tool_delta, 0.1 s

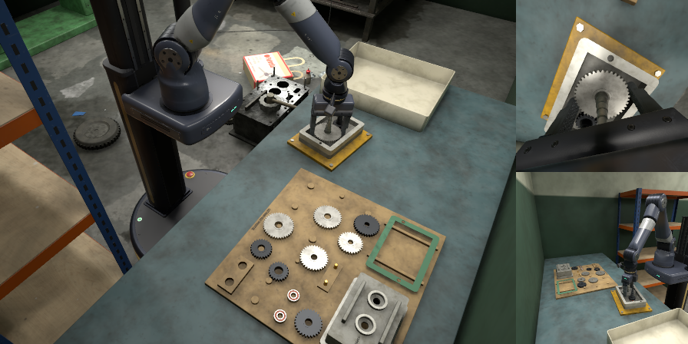R 215 753 874, -1 100 0, -100 -1 0, 83. Base. Camera 811, 0 73 68, 100 0 0

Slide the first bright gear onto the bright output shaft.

R500500499500500500515 B500500500
